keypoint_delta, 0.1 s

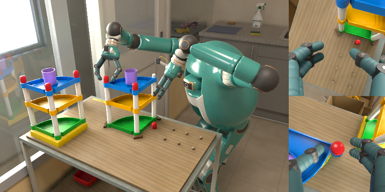R -182 480 1155, -15 81 -57, -98 -7 16, 46, tips 0 -32 145, 12 31 146, -12 30 147. L 56 498 1029, -46 89 7, 30 8 95, 46, tips 0 32 146, 12 -31 146, -12 -31 147. Base. Camera 759, -1 45 89, 100 2 0

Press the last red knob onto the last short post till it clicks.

R500493502505500499497500501t500500500i500500500m500500500 L499507503503500506499500498t500501500i500499501m500498500 B500500500
